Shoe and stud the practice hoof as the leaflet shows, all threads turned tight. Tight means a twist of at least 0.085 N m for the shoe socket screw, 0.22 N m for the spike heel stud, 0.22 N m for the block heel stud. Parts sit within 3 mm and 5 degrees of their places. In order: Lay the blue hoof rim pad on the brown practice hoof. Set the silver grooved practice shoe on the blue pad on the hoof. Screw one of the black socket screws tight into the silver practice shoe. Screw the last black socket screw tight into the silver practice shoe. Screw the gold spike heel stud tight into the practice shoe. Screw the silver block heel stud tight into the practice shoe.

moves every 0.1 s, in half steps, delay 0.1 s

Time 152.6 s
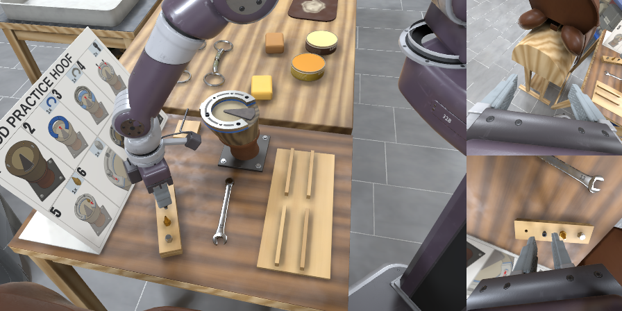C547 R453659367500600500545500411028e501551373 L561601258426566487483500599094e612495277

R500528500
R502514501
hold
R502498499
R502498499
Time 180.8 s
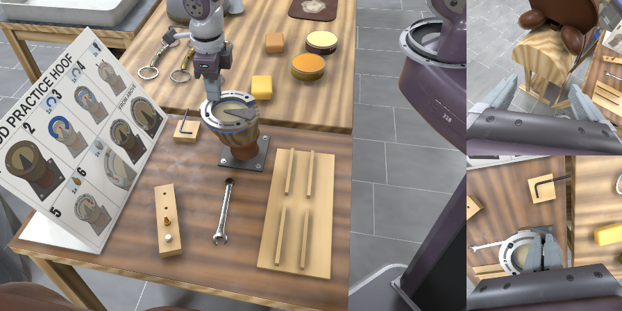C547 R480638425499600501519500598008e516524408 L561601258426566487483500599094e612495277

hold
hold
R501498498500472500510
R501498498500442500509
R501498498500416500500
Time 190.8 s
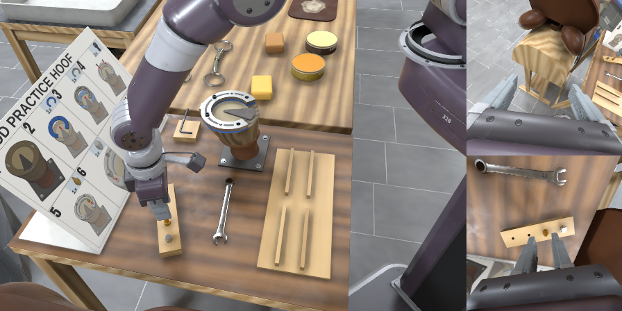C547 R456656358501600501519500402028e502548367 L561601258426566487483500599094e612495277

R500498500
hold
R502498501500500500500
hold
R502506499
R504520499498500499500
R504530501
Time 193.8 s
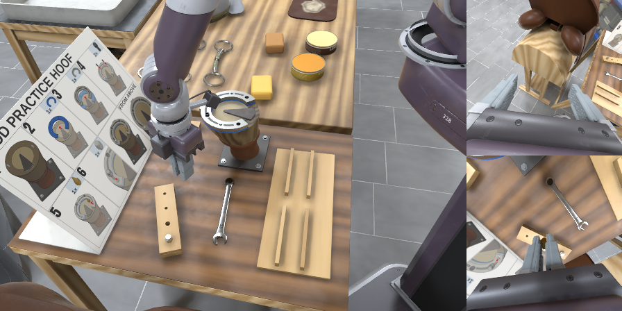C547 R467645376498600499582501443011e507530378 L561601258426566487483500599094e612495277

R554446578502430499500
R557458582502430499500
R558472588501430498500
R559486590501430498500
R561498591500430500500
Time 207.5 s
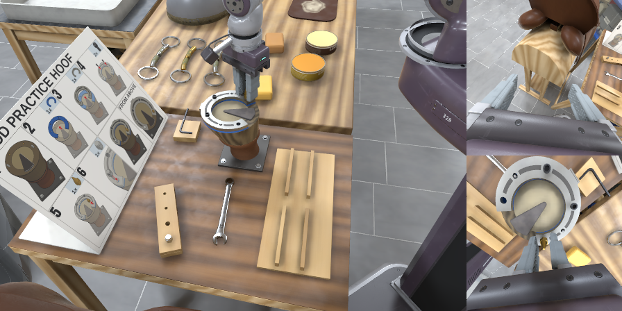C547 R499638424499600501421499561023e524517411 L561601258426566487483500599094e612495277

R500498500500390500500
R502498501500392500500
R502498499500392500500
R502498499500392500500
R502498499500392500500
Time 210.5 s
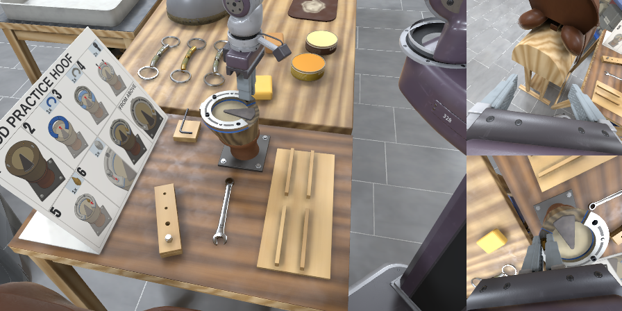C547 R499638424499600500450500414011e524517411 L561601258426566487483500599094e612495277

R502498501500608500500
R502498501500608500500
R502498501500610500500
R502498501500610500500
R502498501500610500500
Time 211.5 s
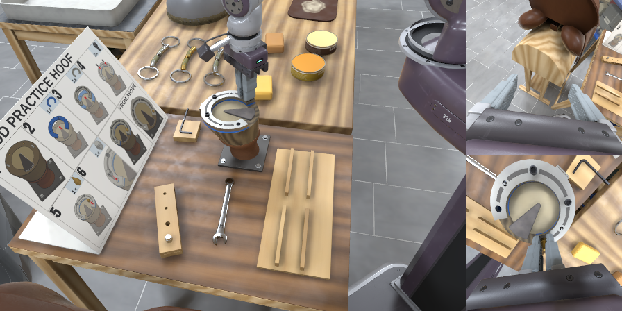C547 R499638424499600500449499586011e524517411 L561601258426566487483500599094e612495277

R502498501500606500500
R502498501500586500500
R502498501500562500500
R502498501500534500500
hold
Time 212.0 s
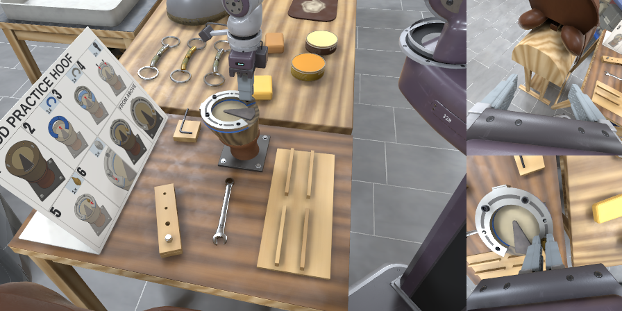C547 R499638424499600500526500597011e524517411 L561601258426566487483500599094e612495277

hold
R502498501502476501512
R502498499502448501500
R502498499500422500500
R502498499500400500500
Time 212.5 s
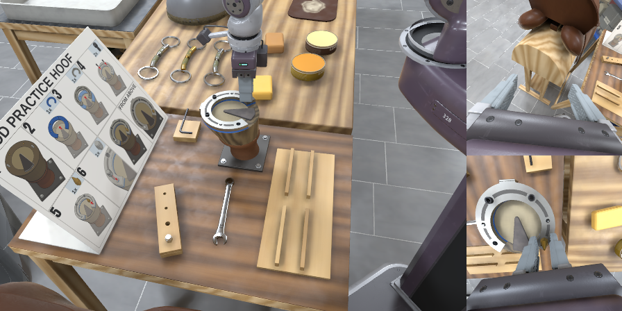C547 R499638424499600501502499600023e524517411 L561601258426566487483500599094e612495277

R502498501500392500500
R502498499500392500500
R502498499500392500500
R502498499500390500500
R502498501500392500500
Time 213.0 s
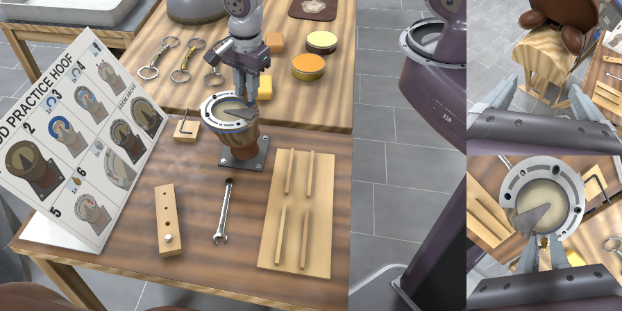C547 R499638424499600501415499553023e524517411 L561601258426566487483500599094e612495277

R502498501500392500500
R502498499500390500500
R502498499500390500500
R501498498500392500500
R500498500500392500500
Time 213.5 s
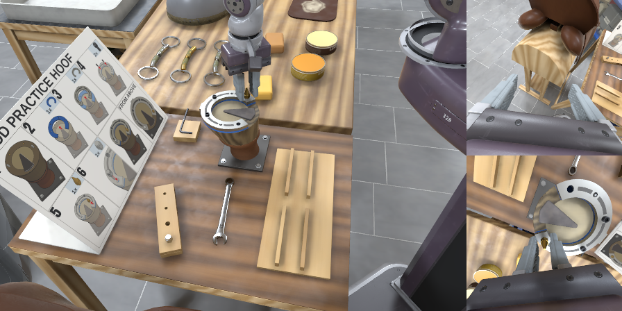C547 R499638424499600500411499454023e524517411 L561601258426566487483500599094e612495277

R502498501502390501500
R502498499502390501500
R502498499501392498500
R502498499501392498500
R502500499500390500500
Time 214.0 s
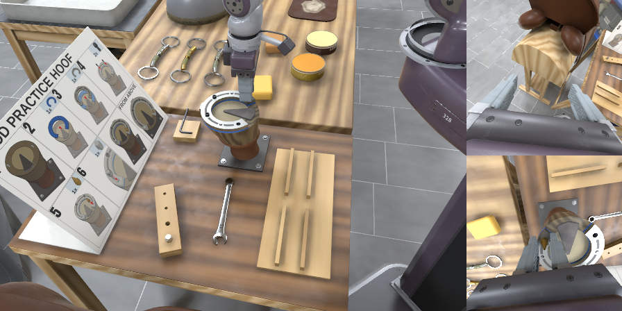C547 R499638424499600500496500400023e524517411 L561601258426566487483500599094e612495277

R502498501500394500500
R502498501500414500500
R501498498500438500500
R501498498500466500500
hold
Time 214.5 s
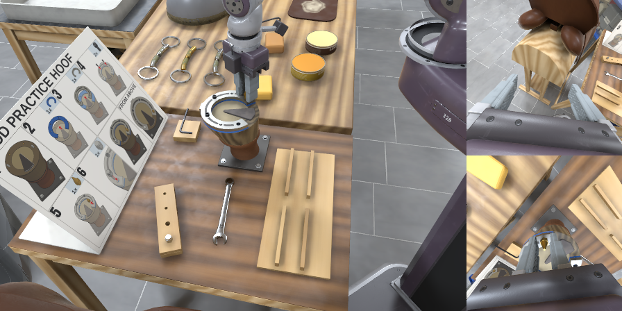C547 R499638424499600500568501427023e524517411 L561601258426566487483500599094e612495277

hold
R502498501502500501476
hold
hold
hold
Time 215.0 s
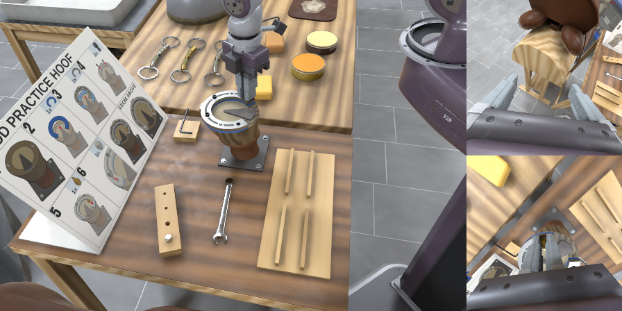C547 R499638424499600501570501428011e524517411 L561601258426566487483500599094e612495277

R502498501500504500500
R502498501499516502500
R502498501499534502500
R502498501500566500500
R502498501500594500500
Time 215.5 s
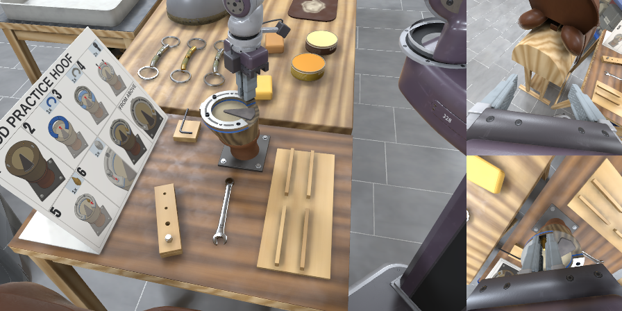C547 R499638424499600501554501416011e524517411 L561601258426566487483500599094e612495277

R502498501500606500500
R502498501500608500500
R502498501500608500500
R502498501500610500500
R502498501499610502500
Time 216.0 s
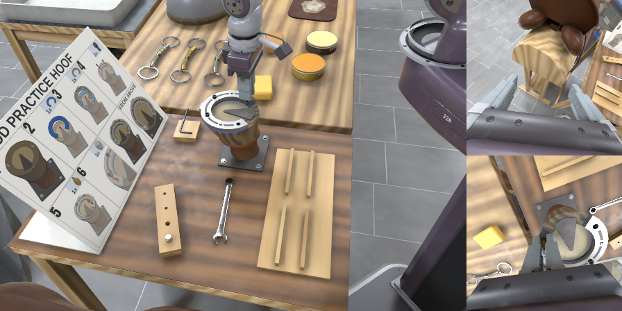C547 R499638424499600501457500410011e524517411 L561601258426566487483500599094e612495277

R502498501499608502500
R502498501500608500500
R502498501500608500500
R502498501499610502500
R502498501500610500500
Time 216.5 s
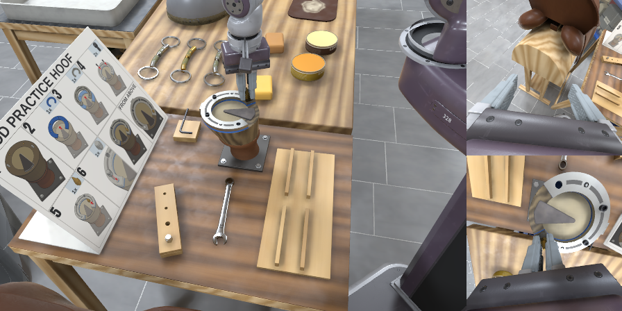C547 R499638424499600500400499492011e524517411 L561601258426566487483500599094e612495277

R502498501500608500500
R502498501500608500500
R502498501500610500500
R502498501500604500500
R502498501500576500500
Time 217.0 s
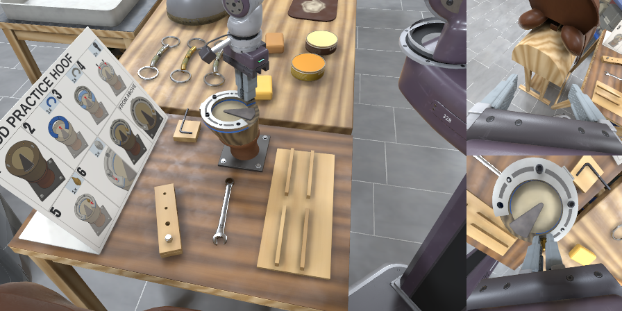C547 R499638424499600500442499582011e524517411 L561601258426566487483500599094e612495277

R502498501500548500500
R502498501500524500500
hold
R502498501500498500500
hold
hold
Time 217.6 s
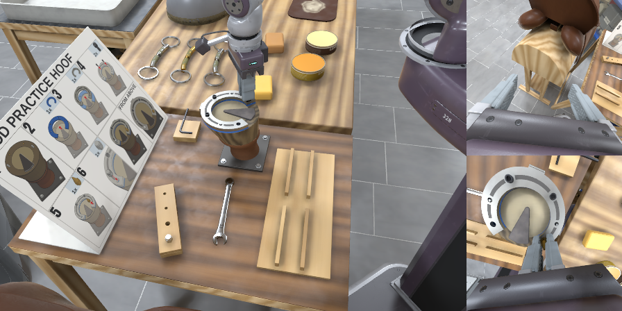C547 R499638424499600500469500595011e524517411 L561601258426566487483500599094e612495277

hold
hold
R502498501500508500500
R502498501500514500500
R502498501500512500500
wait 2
R502498501500502500517
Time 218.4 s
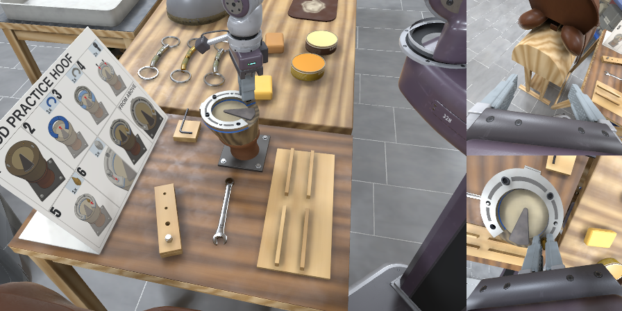C547 R499638424499600500474500597011e524517411 L561601258426566487483500599094e612495277

hold
hold
hold
hold
hold
R502480499500480500500
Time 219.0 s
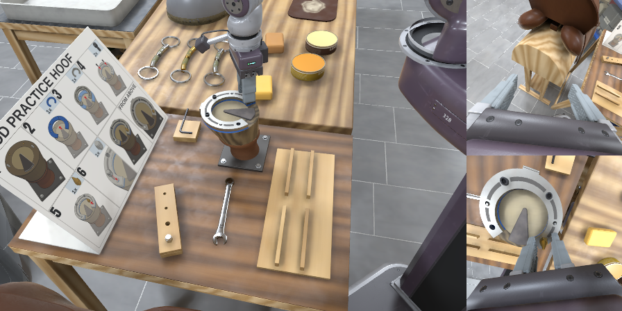C547 R499638424499600500475500597028e524517411 L561601258426566487483500599094e612495277

R499462496500456500500
R493454481500430500500
R484456464500412500500
R473474444500404500500
R465492429498402499500
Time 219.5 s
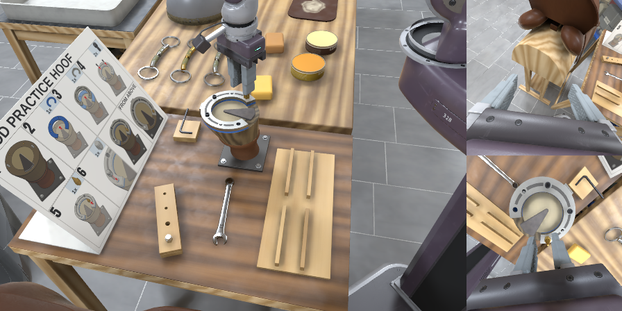C547 R496629419499600501425499566028e526510406 L561601258426566487483501599094e612495277

R459498425498402499500
R460500424498402499500
R462504424498402499500
R462506424498402501500
R461514426498402501500
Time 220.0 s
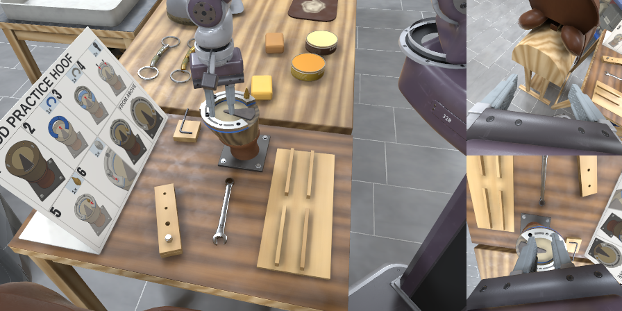C547 R485629398500600500402500478028e520511393 L561601258426566487483501599094e612495277

R463522429500402500500
R464532431500404500500
R466538432498404501500
R465542434496402501500
R465542434498402499500
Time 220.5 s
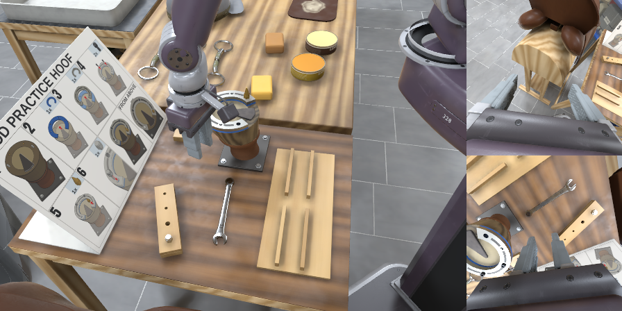C547 R474637379500600501460501409028e512520381 L561601258426566487483500599094e612495277

R465544434498402501500
R467544434498402501500
R467542436498402501500
R467542436498402501500
R466542438499402502500
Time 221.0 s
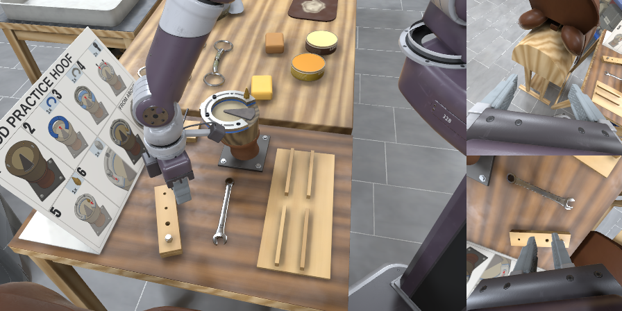C547 R464649360500600500550500414028e506535369 L561601258426566487483500599094e612495277

R469538443499406502500
R478530456498424501500
R484522468498446501500
R492512483499470502500
hold
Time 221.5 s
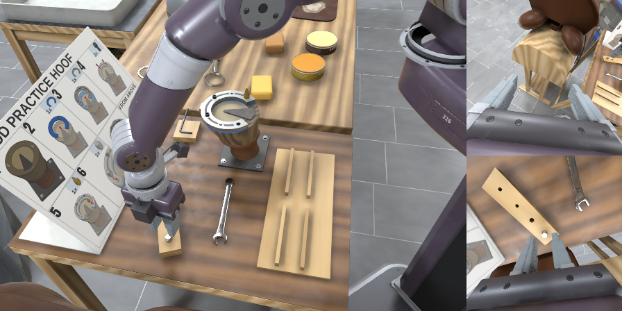C547 R458657348500600500594500467028e503549361 L561601258426566487483500599094e612495277

hold
hold
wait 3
R501498502
hold
hold
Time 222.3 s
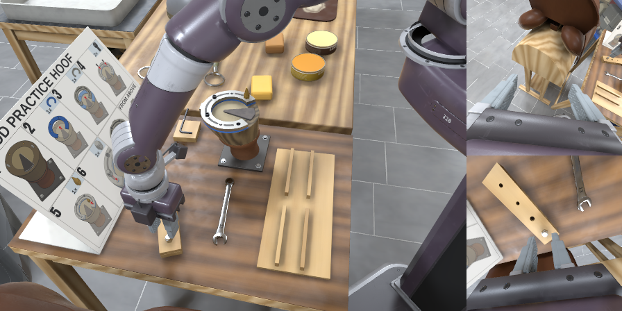C547 R457658348499600500595501468028e503549361 L561601258426566487483500599094e612495277

hold
R504518501
R504538499501498498500
R502544499
R502538501
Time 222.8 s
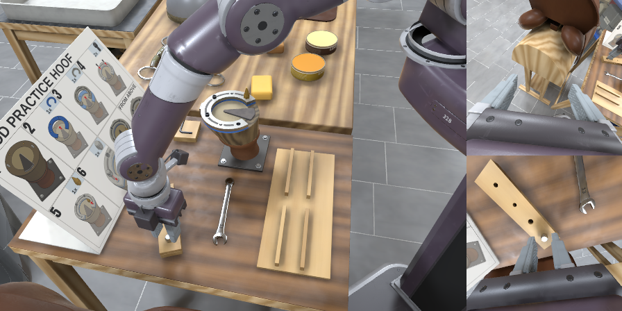C547 R458663348501600501595499469028e503554361 L561601258426566487483500599094e612495277

R502520501
hold
hold
hold
R502498501498500499471
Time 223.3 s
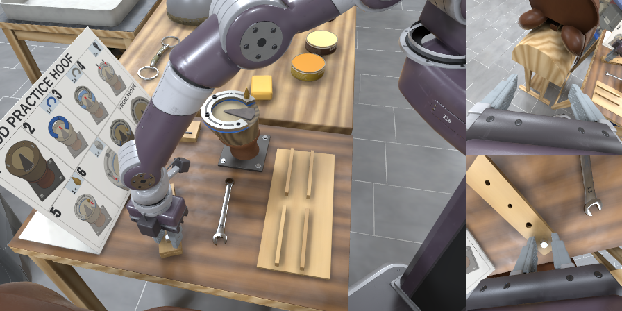C547 R458667348500600501595500469028e503559360 L561601258426566487483500599094e612495277

hold
hold
hold
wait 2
R502474501501490502500
R505450506501478502500
